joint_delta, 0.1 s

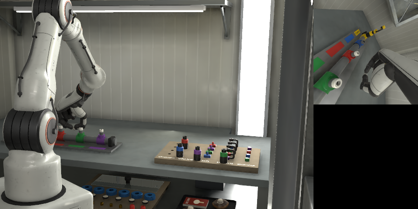R joints -35 22 107 50 46 -150, 492 460 38, 37 21 -90, -48 88 0, 0, tips 24 50 154, 26 80 157, 9 64 89, -15 60 80, -31 59 72. Torso joints 459. Base. Camera -445 -993 472, 69 70 -19, 71 -70 1

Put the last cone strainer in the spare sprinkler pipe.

R489513447393543662500t501506497i501495497m500500500r501500501l501500500 B500500500
